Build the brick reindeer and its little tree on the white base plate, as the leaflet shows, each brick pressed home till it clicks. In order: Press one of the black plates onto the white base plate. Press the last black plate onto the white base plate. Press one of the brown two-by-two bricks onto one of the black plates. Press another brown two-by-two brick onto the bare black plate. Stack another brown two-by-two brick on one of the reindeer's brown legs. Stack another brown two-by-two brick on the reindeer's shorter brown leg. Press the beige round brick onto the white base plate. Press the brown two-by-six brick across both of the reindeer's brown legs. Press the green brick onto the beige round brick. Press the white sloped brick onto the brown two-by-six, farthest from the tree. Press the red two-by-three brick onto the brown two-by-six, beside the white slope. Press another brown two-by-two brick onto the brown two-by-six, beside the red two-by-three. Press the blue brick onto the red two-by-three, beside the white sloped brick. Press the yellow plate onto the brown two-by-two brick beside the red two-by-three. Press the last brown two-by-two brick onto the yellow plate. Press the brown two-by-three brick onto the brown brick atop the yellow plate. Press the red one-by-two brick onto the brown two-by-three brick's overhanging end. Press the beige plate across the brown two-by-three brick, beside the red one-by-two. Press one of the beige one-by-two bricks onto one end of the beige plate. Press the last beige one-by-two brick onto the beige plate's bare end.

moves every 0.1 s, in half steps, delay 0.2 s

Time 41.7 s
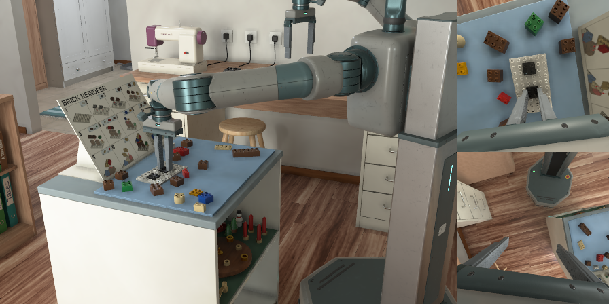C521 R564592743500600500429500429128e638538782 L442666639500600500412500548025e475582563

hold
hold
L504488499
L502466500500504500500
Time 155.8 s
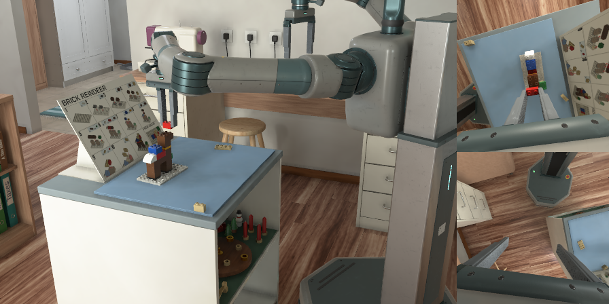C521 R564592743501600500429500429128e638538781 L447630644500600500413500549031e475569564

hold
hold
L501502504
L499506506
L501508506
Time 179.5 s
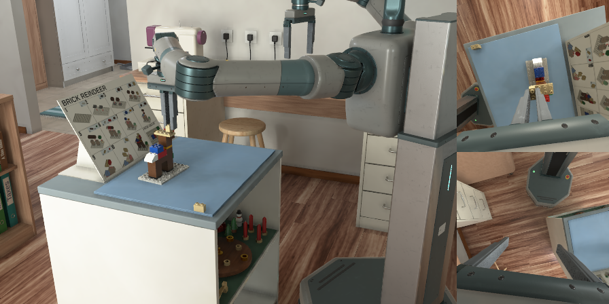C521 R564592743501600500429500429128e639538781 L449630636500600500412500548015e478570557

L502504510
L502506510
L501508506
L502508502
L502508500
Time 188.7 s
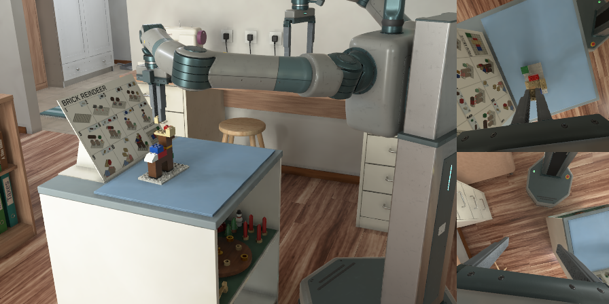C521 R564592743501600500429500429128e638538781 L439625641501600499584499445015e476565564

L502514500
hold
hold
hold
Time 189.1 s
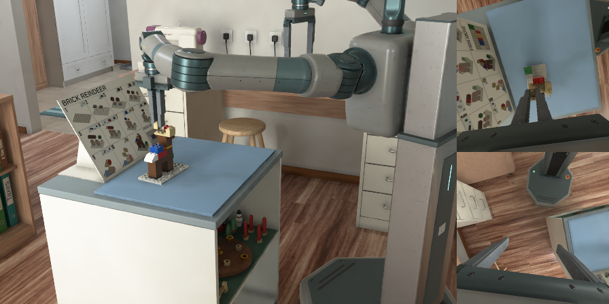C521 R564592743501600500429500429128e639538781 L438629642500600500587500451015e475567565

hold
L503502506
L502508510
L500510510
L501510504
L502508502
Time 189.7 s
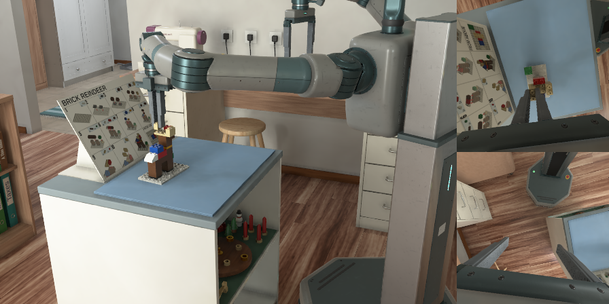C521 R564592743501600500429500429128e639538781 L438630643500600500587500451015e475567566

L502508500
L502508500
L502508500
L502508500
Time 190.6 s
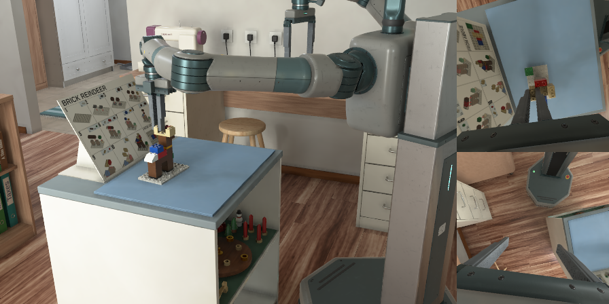C521 R564592743501600500429500429128e638538781 L438633644500600500587500451015e474568567

hold
hold
L504508499
L502502500502500498510
L502500500502500498509
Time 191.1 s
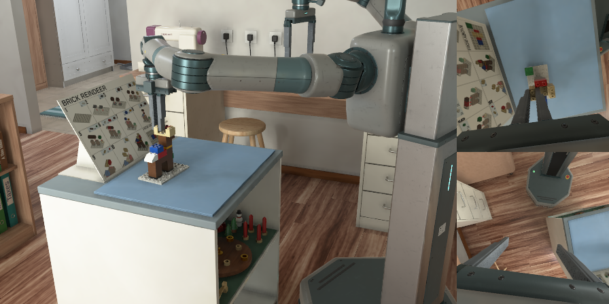C521 R564592743500600500429500429128e638538781 L438633644499600499587500451015e474568567

L502494500
L502480500
L504464499e501484504
L504444499e501476506
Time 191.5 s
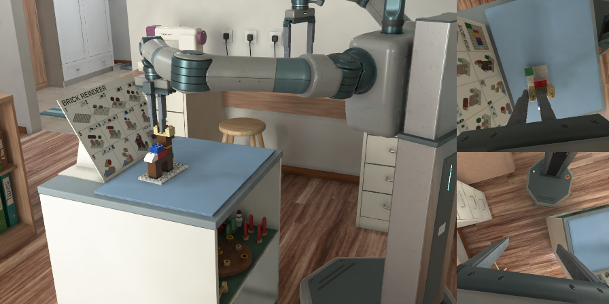C521 R564592743501600500429500429128e638538781 L438633644501600500587499451024e474568567

L506430499500500502540e501472508
L512418498500500500540e503472506
L523414494500500500540
L544416486500500500540
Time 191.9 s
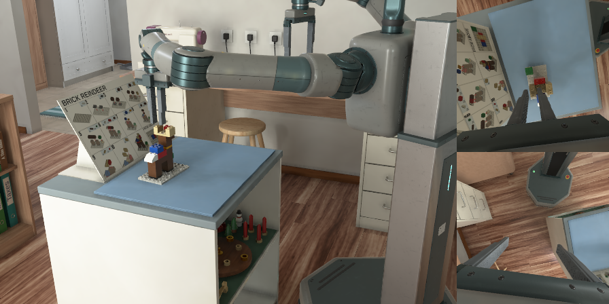C521 R564592743501600500429500429128e639538781 L438626643500600500587500451028e475565567

L565422480500500500540
L587436474498500500530
L598450470
L598468470
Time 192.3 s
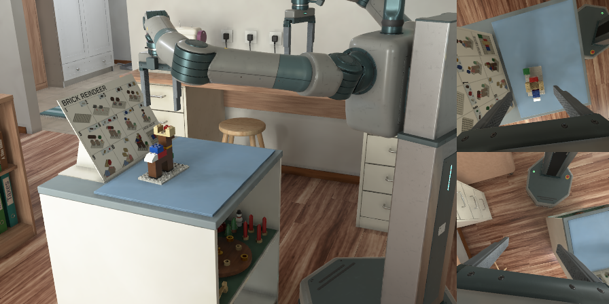C521 R564592743501600500429500429128e639538781 L444612642500600500587500451108e476561564

L586482472
L560490483
L533496490
L514498497
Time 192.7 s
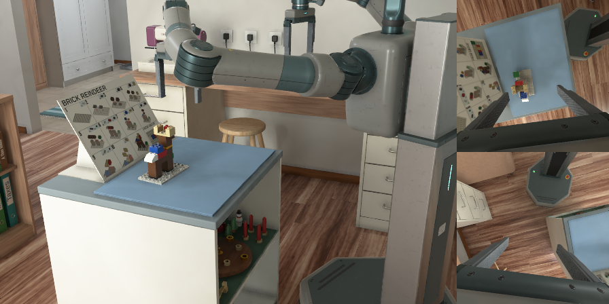C521 R564592743501600500429500429128e638538781 L460606636499600500587501451128e480562556

hold
hold
hold
hold
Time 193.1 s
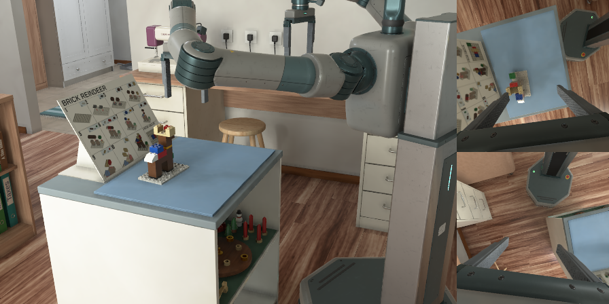C521 R564592743501600500429500429128e638538781 L463606636500600500587500451128e480562556

hold
hold
hold
hold
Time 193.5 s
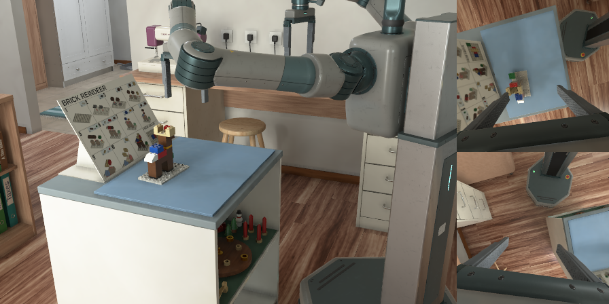C521 R564592743501600500429500429128e638538781 L463606636500600500587500451128e480562556

hold
hold
hold
hold
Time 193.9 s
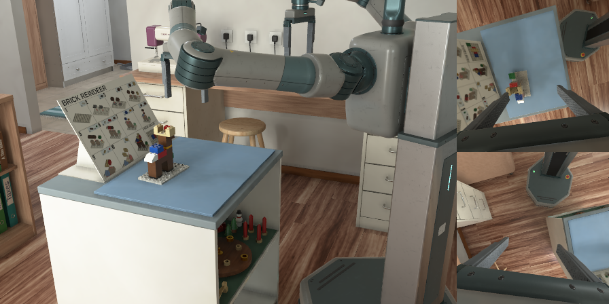C521 R564592743501600500429500429128e638538781 L463606636500600500587500451128e480562556

done
